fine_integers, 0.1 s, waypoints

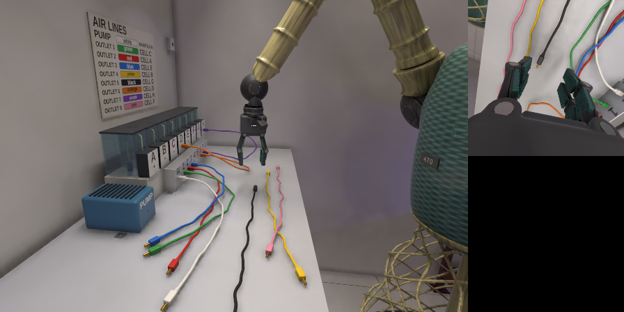R 631 -211 116, 1 0 -100, 100 4 1, 60. Base. Camera 689 629 379, 0 -96 -29, -100 0 1
63116,-21060,11577,21708,22587,27,6006,0,0,0

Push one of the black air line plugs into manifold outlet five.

61813,-19887,8845,23575,20775,11,6006,17,0,8
